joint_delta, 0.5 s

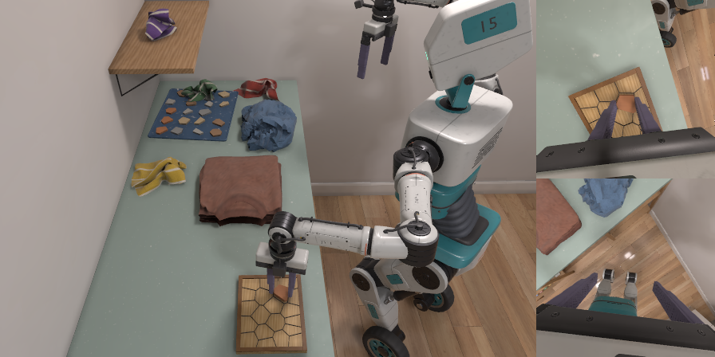R joints 154 7 -117 72 -26 100 -126, 371 -29 373, 0 0 -100, 0 -100 0, 128. L joints 78 126 -85 98 96 -85 -86, 146 658 37, 0 0 -100, -85 -52 0, 42. Torso joints 263. Base. Camera -300 1171 1060, 52 -53 -67, -72 -70 0

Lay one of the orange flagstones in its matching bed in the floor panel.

R500500500500500500500500 L501498485500497514500490 B500500500
